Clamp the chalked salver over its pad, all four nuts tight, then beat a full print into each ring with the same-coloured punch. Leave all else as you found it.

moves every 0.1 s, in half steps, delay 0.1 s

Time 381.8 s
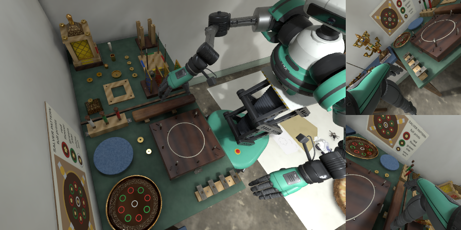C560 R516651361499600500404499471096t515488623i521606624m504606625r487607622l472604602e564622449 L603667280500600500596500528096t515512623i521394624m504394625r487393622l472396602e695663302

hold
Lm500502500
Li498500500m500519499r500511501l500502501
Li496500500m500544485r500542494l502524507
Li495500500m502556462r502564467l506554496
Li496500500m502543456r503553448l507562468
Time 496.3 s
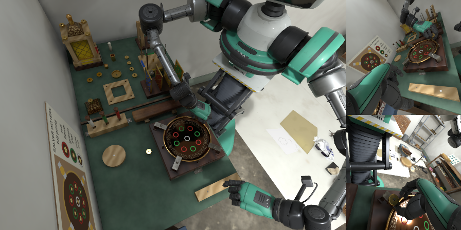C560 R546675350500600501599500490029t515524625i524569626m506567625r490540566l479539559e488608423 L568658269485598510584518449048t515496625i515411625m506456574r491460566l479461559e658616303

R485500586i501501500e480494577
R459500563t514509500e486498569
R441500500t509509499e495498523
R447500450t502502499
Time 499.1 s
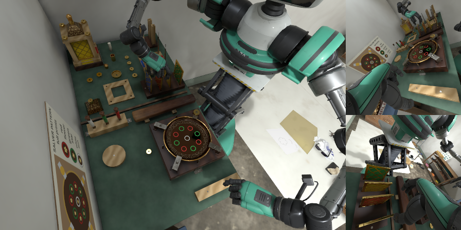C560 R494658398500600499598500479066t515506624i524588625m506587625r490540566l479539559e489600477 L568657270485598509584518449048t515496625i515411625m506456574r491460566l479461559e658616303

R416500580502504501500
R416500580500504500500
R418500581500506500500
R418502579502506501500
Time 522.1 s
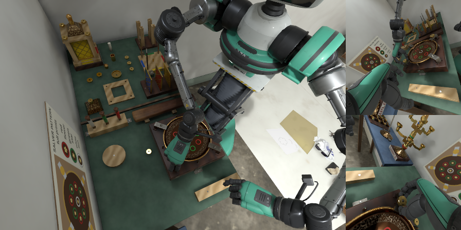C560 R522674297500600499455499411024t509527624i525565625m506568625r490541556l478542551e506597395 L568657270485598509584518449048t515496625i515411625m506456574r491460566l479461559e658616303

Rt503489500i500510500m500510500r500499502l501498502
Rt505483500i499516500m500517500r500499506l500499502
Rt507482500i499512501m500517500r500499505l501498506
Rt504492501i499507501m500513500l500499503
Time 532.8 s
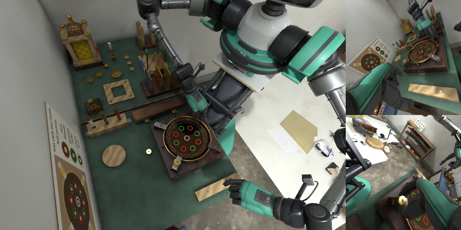C560 R544675357500600500572500431022t510529624i524564625m508567626r490542556l478542551e483602441 L568657270485598509584518449048t515496625i515411625m506456574r491460566l479461559e658616303

hold
hold
R497500497499502502500
hold
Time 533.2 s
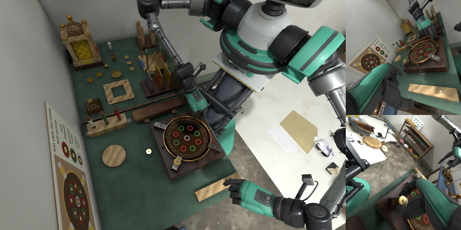C560 R544675357501600500570499428022t516529624i524563625m508567626r490543556l478542551e483601441 L568657270485598509584518449048t515496625i515411625m506456574r491460566l479461559e658616303

hold
hold
R500500500500500500500t508530488m498482492
hold
hold
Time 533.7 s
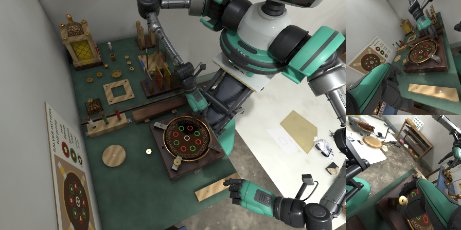C560 R544675357500600500570499429022t516529624i524563625m508567626r490543556l478542551e483601441 L568657270485598509584518449048t515496625i515411625m506456574r491460566l479461559e658616303

hold
R500500500500500500500
hold
hold
hold
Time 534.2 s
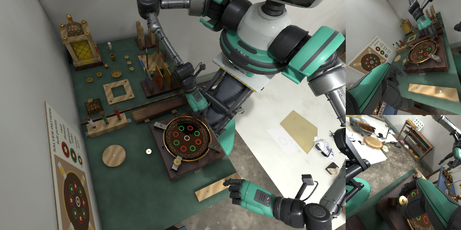C560 R544675357501600499571499429021t516529624i524563625m508567626r490543556l478542551e483602441 L568657270485598509584518449048t515496625i515411625m506456574r491460566l479461559e658616303

Rt505522492i498492497m498487495
R498500499502504501500t502506499i500498500m499496499
R497500497t500499500i500501500m500501500
R495500496499504502500t501499500i500501500m501501500
Rt501498500i500502500m501502500
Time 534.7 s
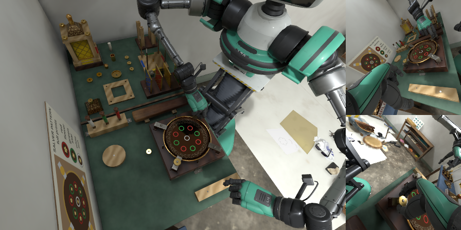C560 R544675357501600500570500429024t515528624i524564625m507568626r490543556l478542551e483601441 L568657270485598509584518449048t515496625i515411625m506456574r491460566l479461559e658616303

Rt500498500i500502500m500503500
Rt500493500i500506500m500506500r500499502l500499501
Rt499489500i500513500m499510500r500498504l500498504
Rt499485500i499518500m499514500r500496505l501497504
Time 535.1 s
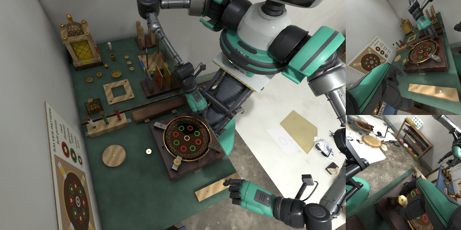C560 R544675357500600499569500428033t516523624i524570625m508573626r490543556l478542551e483601441 L568657270485598509584518449048t515496625i515411625m506456574r491460566l479461559e658616303

Rt499485500i500516500m499514499r500498506l501498505
Ri500509500m499508499r500499503
Rr500499503
Rr500500502l500500502
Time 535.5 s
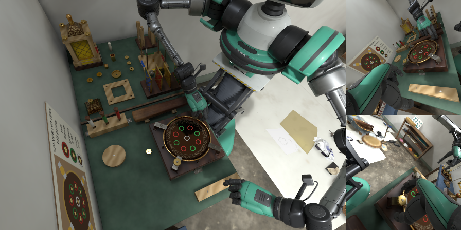C560 R544675357500600500569500428064t515508624i524587625m507587625r490540562l479539556e483601441 L568657270485598509584518449048t515496625i515411625m506456574r491460566l479461559e658616303

Rr500500502
Rr500500502
Rr500500502l501500502
R502494501
R502482501r500501501
R492468504500504500500
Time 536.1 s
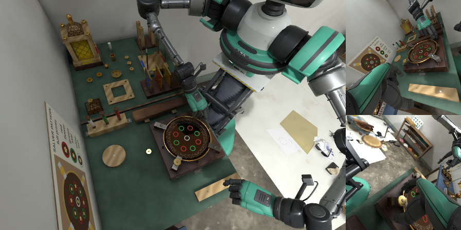C560 R544674357500600500569500428066t515506624i524587625m506587625r490540566l479539559e483601441 L568657270485598509584518449048t515496625i515411625m506456574r491460566l479461559e658616303

R463460518502516501500
R432458529500530500500
R408462538500542500500
R400468544500546500500e514484603
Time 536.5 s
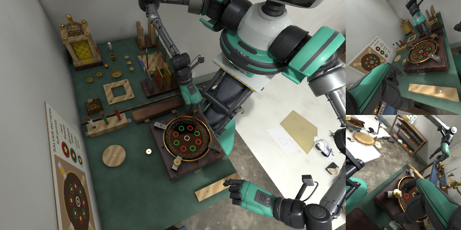C560 R534666361500600499558500419066t515506624i524587625m506587625r490540566l479539560e483598450 L568657270485598509584518449048t515496625i515411625m506456574r491460566l479461559e658616303

R398470545502548501500
R396472545502546501500
R394476544502548501500
R395484546502548501500
